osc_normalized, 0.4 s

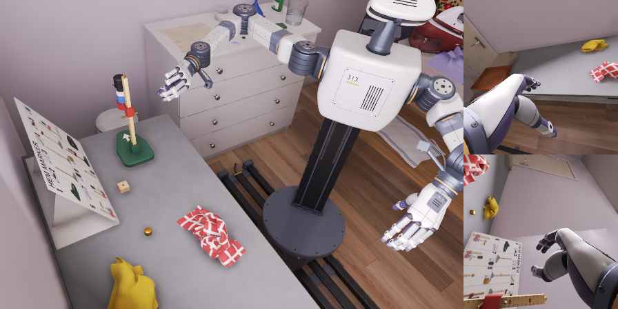R 421 -598 312, 74 -56 -36, 67 64 38, 36, tips 15 21 124, 24 72 125, 6 73 125, -10 40 66, -21 39 60. L 595 141 288, -6 -33 -94, -99 16 0, 96, tips 15 12 123, 21 -106 124, 4 -106 125, -13 -107 122, -28 -104 102. Base. Camera 1238 -129 991, -69 -18 -70, -35 93 10

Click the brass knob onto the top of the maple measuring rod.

[0.356, 0.262, -0.210, 0.334, 0.174, -0.228, 0.24, 0.000, 0.000, 0.000, 0.000, 0.000, 0.000, 0.000, 0.000, 0.000, 0.000, 0.000, 0.000, 0.000, 0.000, 0.000, 0.000, 0.000, 0.000, 0.000, 0.000, 0.000, -1.00, 0.000, 0.000, 0.000, 0.000, 0.000, 0.000, 0.000, 0.000, 0.000, 0.000, 0.000, 0.000, 0.000, 0.000, 0.000, 0.000, 0.000, 0.000]
